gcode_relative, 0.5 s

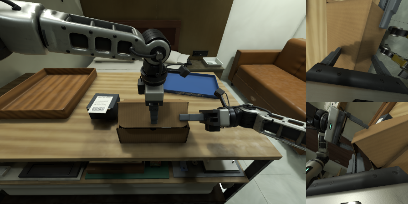R 430 -86 986, -4 100 -1, 73 2 -68, 2. L 460 8 998, 15 0 -99, -99 -3 -15, 93. Base. Head 2 39. Camera 126 2 1290, 78 2 -62, 3 -100 0

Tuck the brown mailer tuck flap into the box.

T1 G91 G1 X0.0 Y0.0 Z-0.1 A0.4 B0.3 C-0.1 S13.2
